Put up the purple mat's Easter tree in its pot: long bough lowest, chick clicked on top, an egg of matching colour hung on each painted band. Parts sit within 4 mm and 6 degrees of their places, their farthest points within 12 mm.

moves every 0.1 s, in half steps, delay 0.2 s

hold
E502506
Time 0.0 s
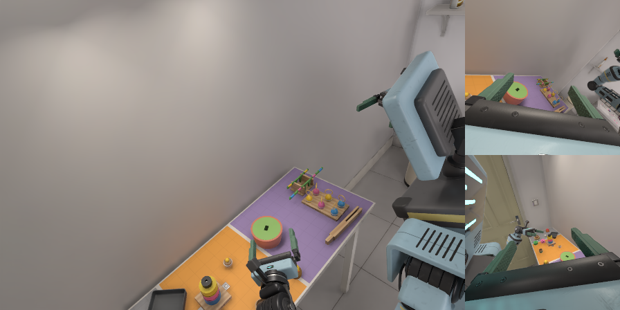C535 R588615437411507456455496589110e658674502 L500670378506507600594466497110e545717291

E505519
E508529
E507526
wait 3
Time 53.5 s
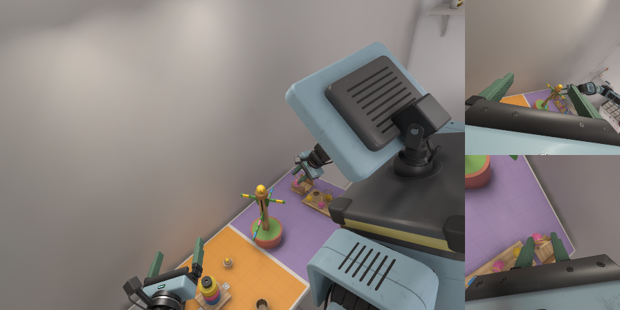C535 R533704477450582527463451579033e632640484 L443640355503507600594466500110e491684265

R456490481499464502500
R455490483500464500500
R455490486500464500500
R455490486500464500500
R455492483500464500500
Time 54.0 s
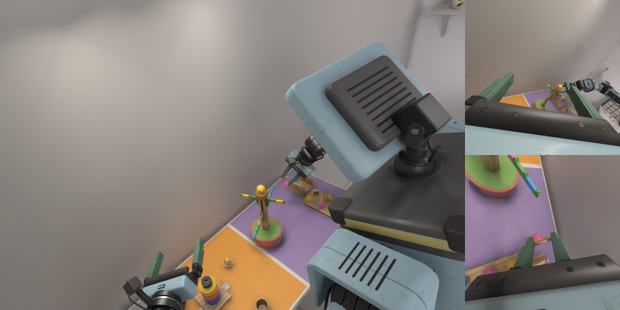C535 R521701471444582509439451562033e625637484 L443640355503507600594466500110e491684265

R458492480502464501500
R466494476502468501500
R476498476499474502500
R485498481499482502500
R493500487500488500500
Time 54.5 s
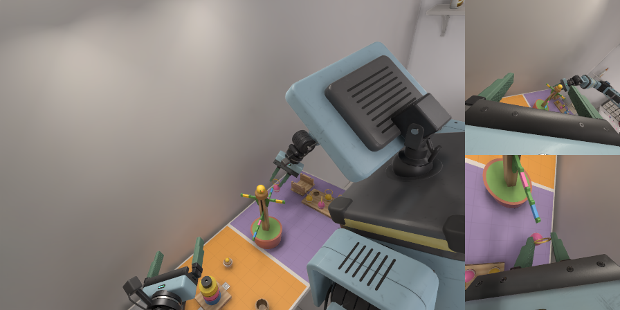C535 R510699466444582491422451539033e615636483 L443640355503507600594466500110e491684265

R497500490
hold
hold
hold
R495502486
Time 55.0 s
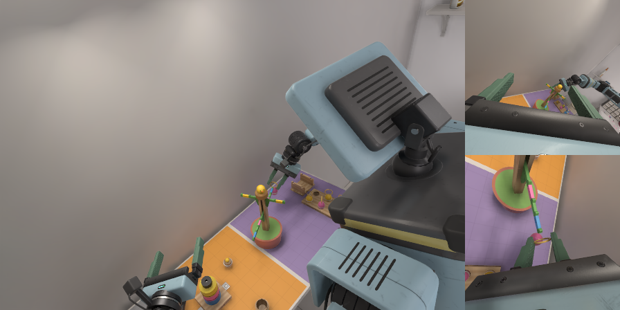C535 R508699463445582486419451532033e613637482 L443640355503507600594466500110e491684265

R488502470500500497500e478490496
R483502454
R479500448
R479502448
R481502450
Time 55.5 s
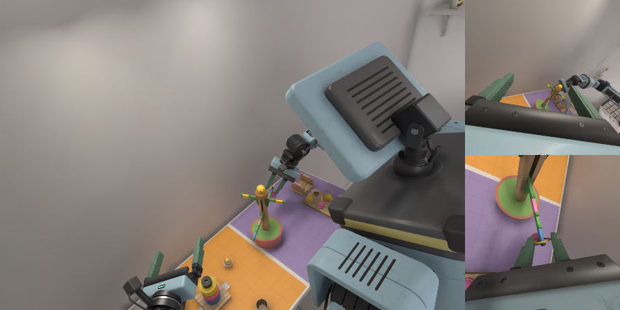C535 R505699456446583485418452532033e609635481 L443640355503507600594466500110e491684265

R483502457
R487502465
R491506473
R493510482
R496512489
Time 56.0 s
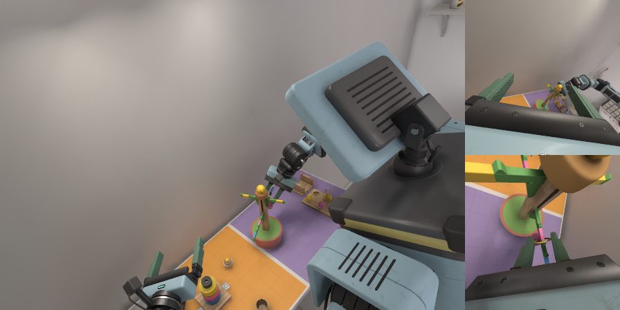C535 R501700444446583486418452532033e600636479 L443640355503507600594466500110e491684265

R498510496500498500512
hold
R500502500500500500500
hold
hold
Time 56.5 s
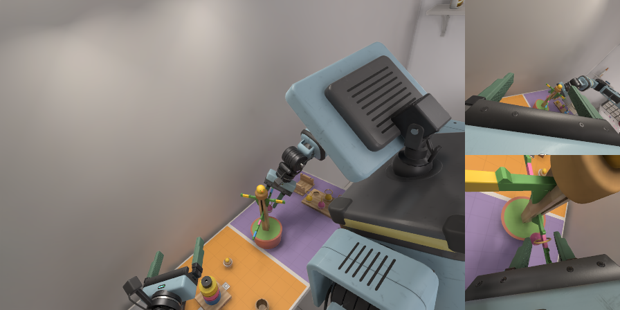C535 R500702442446583485418452531045e599637478 L443640355503507600594466500110e491684265

hold
hold
R510486503
R519472505500502500500
R524466508503512500500e519470508
R525470510504522498500
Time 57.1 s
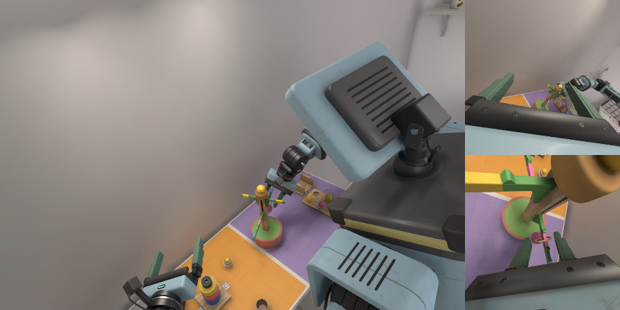C535 R501700442446583485418452532045e600637478 L443640355503507600594466500110e491684265

R530482510505530496500
R533492510505534496500
R535500510505536496500
R535504510505538496500
R537508508505538496500
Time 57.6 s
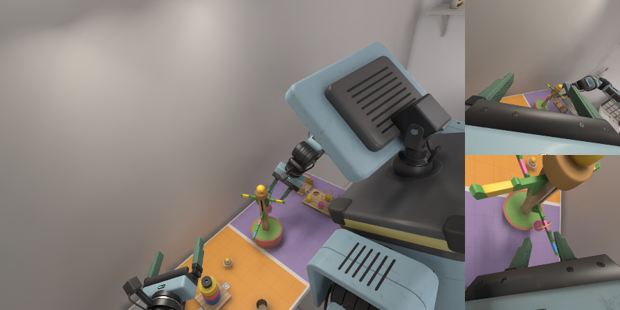C535 R509695445446584502427452548045e604631480 L443640355503507600594466500110e491684265

R538510507506536495500
R538512507506536495500e488500496
R539512505505536496500e488500496
R541512506505536496500
R542512505506536495500
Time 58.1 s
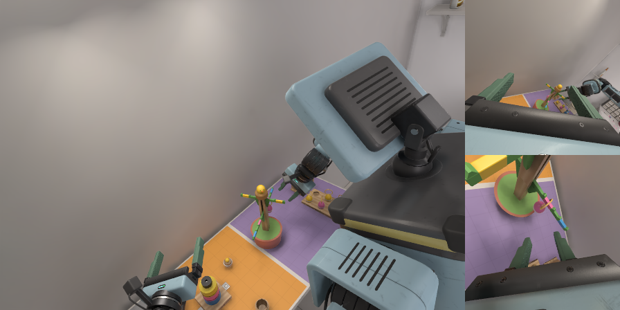C535 R519697447453585524445451568045e604632480 L443640355503507600594466500110e491684265

R543512503505538494500
R543512503505538494500
R543514503505536494500
R544514501505536494500
R546516503505536494500
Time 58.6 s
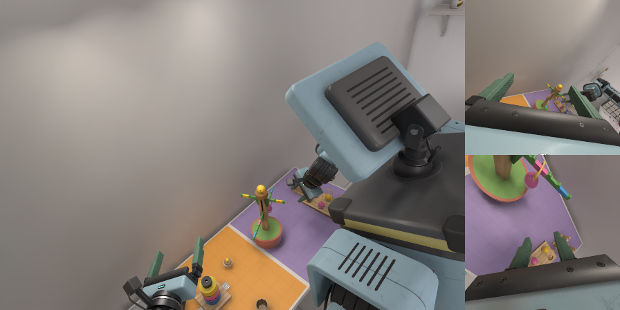C535 R531700448468585541469450581045e601634479 L443640355503507600594466500110e491684265

R546518506505536494500
R544520509504536495500e492516494
R544522509504536495500e494514495
R544524509503536492500e494516495
R543528510503536492500e492512497
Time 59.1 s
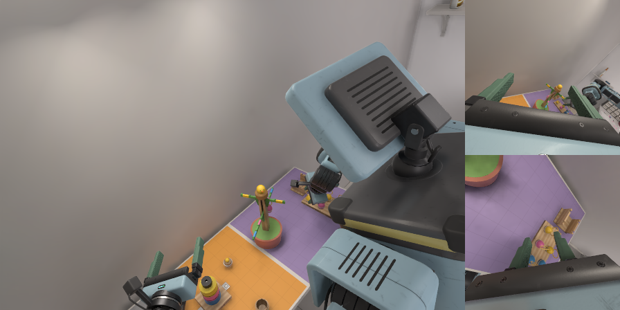C535 R543705450488585552495447585045e598639478 L443640355503507600594466500110e491684265

R540528513503538492500e490500497
R536528515502536494500e490492497
R529528515504530495500e491494495
R522526514502526497500e495500496
R514520511501518496500
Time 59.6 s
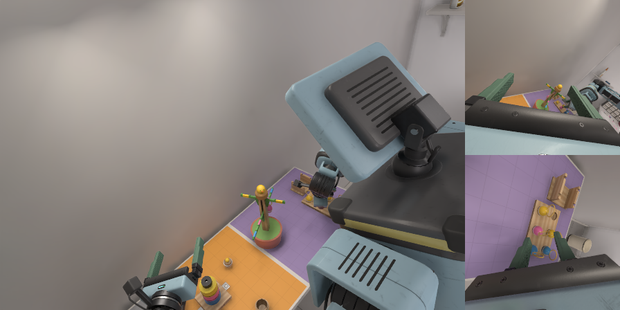C535 R554713453513583554522444580045e596640477 L443640355503507600594466500110e491684265

R508514506500512497500
R503506502
hold
hold
hold
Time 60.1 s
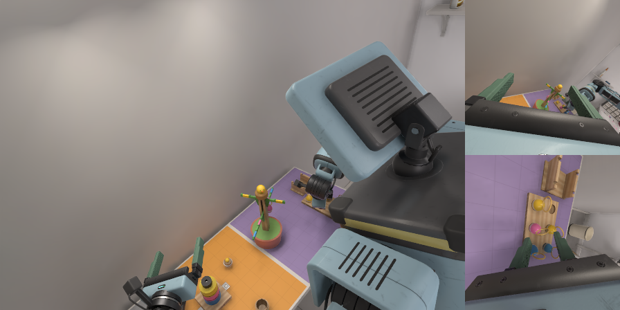C535 R556716455520583553529444577045e596641476 L443640355503507600594466500110e491683265

R503514510
R505526519
R508532522
R507530521
R506524515
R504516511
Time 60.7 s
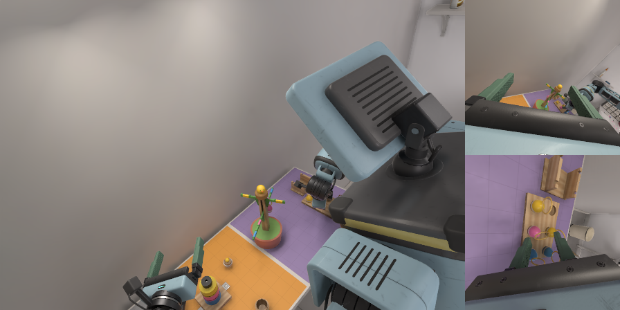C535 R557721458520583553529444577045e598643477 L443640355503507600594466500110e491683265

hold
hold
hold
R500500500500500500486
hold
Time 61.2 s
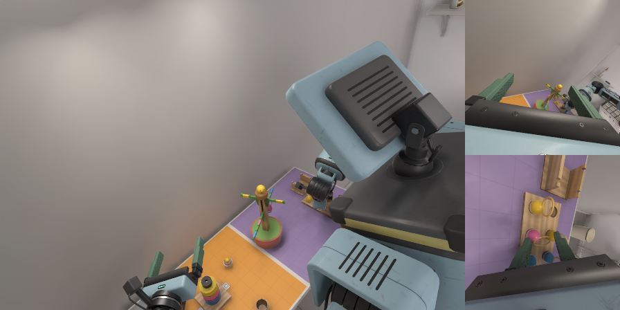C535 R558725461520583553529444577045e599645477 L443640355503507600594466500110e491683265

hold
hold
R500492500
R500476500
R495462491500494500500
R488452476500484500500
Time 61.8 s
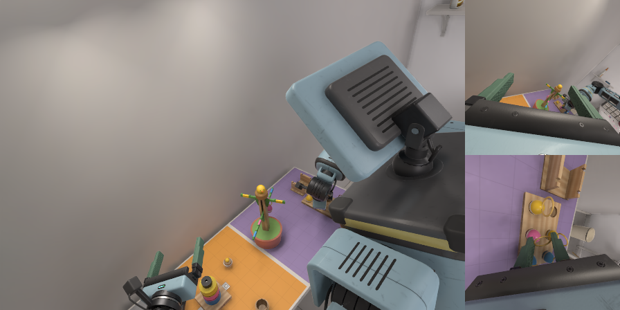C535 R558724461520583553529444577034e599645477 L443640355503507600594466500110e491683265

R480450457500474500500
R469454438500466500500
R466462426500462500500e446478476
R463464421500462500500e435460470
R461466419500462500500e428450459
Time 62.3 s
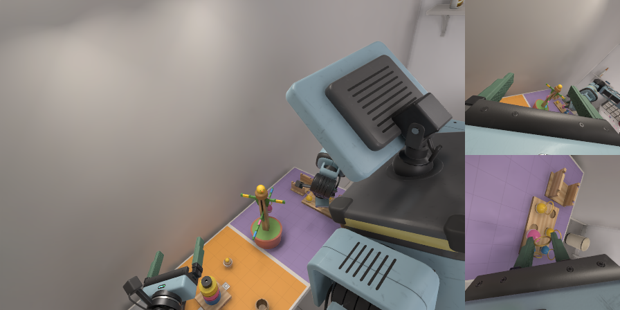C535 R554712452510583555514444581034e595639476 L443640355503507600594466500110e491683265

R457466421500462500500e435460457
R453468423498462499500e445472460
R448468424498460499500
R442468427500460500500
R437468431499462502500
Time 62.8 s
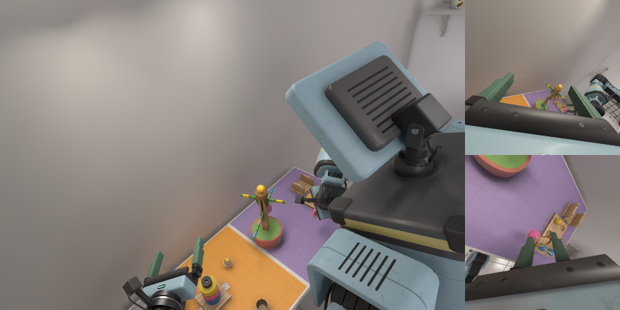C535 R543703431490583555485444581034e578629466 L443640355503507600594466500110e491683265

R431468436499462502500
R427470441500462500500
R420474443500460500500
R414482444499460502500
R409492447499460502500
